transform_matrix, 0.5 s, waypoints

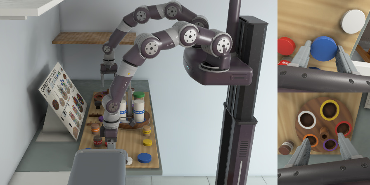R 546 -295 109, 1 0 -100, 98 19 1, 65. L 504 329 35, 1 1 -100, 1 100 1, 58. Base. Camera 436 1548 798, -3 -93 -37, -100 3 1
right matrix: -0.188 0.982 0.007 0.546 0.982 0.188 -0.003 -0.295 -0.005 0.007 -1.000 0.109; gripper: 0.065
left matrix: -1.000 0.014 0.005 0.504 0.014 1.000 0.006 0.329 -0.005 0.006 -1.000 0.035; gripper: 0.058
base: 0.000 0.000 0.000

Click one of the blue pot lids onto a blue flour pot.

right matrix: -0.188 0.982 0.007 0.546 0.982 0.188 -0.001 -0.295 -0.003 0.007 -1.000 0.109
left matrix: -1.000 0.015 0.003 0.496 0.015 1.000 0.006 0.263 -0.003 0.006 -1.000 0.112; gripper: 0.048
